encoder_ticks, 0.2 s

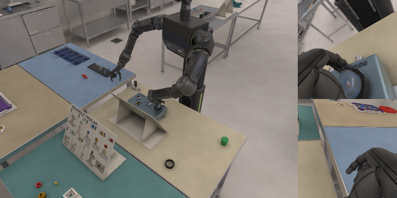R joints -2 70 -38 109 7 -30 107, 439 -331 161, 22 41 -88, 88 -47 0, 32, tips 13 8 104, 13 70 105, 5 37 62, -8 34 55, -18 33 50. L joints 59 25 -113 87 104 -50 -95, 304 49 70, 0 1 -100, 81 59 1, 65, tips 13 0 105, 20 -78 105, 5 -78 106, -8 -34 53, -18 -34 46. Torso joints 923. Base. Camera 1054 987 1154, -44 -62 -64, -81 59 -2
2024,2844,1617,3293,2133,1702,3261,32,13,8,104,13,70,105,5,37,62,-8,34,55,-18,33,50,2721,2335,761,3035,3234,1484,965,65,13,0,105,20,-78,105,5,-78,106,-8,-34,53,-18,-34,46,923,0,0,2048

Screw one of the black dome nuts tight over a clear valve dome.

2025,2843,1616,3291,2133,1702,3260,32,13,8,104,13,71,105,5,37,62,-8,34,55,-18,33,49,2715,2422,731,3135,3119,1723,1308,65,13,0,105,20,-78,105,5,-77,106,-8,-34,54,-18,-33,47,923,0,0,2048
